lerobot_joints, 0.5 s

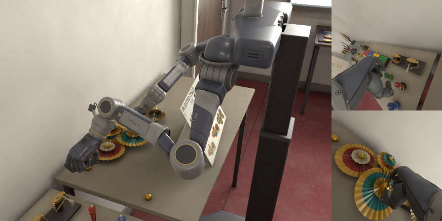R joints 9 61 -104 77 24 -67 92, 503 27 866, -1 1 -100, 100 -2 -1, 11, tips 16 28 106, 18 64 108, 7 43 67, -10 40 60, -21 40 54. L joints 85 59 -84 100 26 -86 66, 442 481 1003, -1 0 -100, -54 -84 0, 19, tips 16 -23 107, 17 -71 108, 6 -43 74, -10 -40 66, -21 -39 59. Torso joints 683. Base. Camera -148 1166 1735, 34 -79 -50, -92 -40 0
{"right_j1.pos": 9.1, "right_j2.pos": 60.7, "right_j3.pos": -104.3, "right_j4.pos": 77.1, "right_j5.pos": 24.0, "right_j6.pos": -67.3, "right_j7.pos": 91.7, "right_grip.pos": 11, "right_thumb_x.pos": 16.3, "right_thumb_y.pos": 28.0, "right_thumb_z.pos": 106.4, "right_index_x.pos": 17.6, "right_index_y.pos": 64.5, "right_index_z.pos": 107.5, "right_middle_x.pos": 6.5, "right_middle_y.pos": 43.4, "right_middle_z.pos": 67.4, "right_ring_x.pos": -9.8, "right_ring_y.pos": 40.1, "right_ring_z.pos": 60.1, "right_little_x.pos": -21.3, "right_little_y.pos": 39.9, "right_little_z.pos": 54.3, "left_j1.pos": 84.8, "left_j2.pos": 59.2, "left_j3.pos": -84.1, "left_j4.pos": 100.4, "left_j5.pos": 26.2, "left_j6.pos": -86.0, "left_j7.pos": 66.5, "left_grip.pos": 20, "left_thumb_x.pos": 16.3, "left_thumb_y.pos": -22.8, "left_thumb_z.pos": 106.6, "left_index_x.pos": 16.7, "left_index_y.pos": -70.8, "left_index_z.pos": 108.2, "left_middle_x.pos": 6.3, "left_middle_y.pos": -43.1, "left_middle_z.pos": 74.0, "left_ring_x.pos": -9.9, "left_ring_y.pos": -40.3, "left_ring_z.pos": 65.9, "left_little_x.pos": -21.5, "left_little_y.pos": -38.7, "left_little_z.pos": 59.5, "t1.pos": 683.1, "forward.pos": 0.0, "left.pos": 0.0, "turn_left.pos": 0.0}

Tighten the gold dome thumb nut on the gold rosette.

{"right_j1.pos": -16.4, "right_j2.pos": 57.7, "right_j3.pos": -81.5, "right_j4.pos": 48.0, "right_j5.pos": 30.6, "right_j6.pos": -96.9, "right_j7.pos": 127.9, "right_grip.pos": 0, "right_thumb_x.pos": 17.1, "right_thumb_y.pos": 34.2, "right_thumb_z.pos": 104.3, "right_index_x.pos": 18.7, "right_index_y.pos": 57.4, "right_index_z.pos": 104.6, "right_middle_x.pos": 6.5, "right_middle_y.pos": 44.5, "right_middle_z.pos": 62.9, "right_ring_x.pos": -9.8, "right_ring_y.pos": 41.1, "right_ring_z.pos": 57.1, "right_little_x.pos": -21.6, "right_little_y.pos": 41.8, "right_little_z.pos": 50.5, "left_j1.pos": 84.5, "left_j2.pos": 59.1, "left_j3.pos": -84.2, "left_j4.pos": 100.1, "left_j5.pos": 26.1, "left_j6.pos": -85.9, "left_j7.pos": 66.6, "left_grip.pos": 20, "left_thumb_x.pos": 16.3, "left_thumb_y.pos": -22.8, "left_thumb_z.pos": 106.6, "left_index_x.pos": 16.6, "left_index_y.pos": -71.5, "left_index_z.pos": 108.1, "left_middle_x.pos": 6.3, "left_middle_y.pos": -43.6, "left_middle_z.pos": 73.4, "left_ring_x.pos": -9.9, "left_ring_y.pos": -40.4, "left_ring_z.pos": 65.8, "left_little_x.pos": -20.8, "left_little_y.pos": -38.9, "left_little_z.pos": 58.6, "t1.pos": 684.7, "forward.pos": 0.0, "left.pos": -0.1, "turn_left.pos": 0.0}
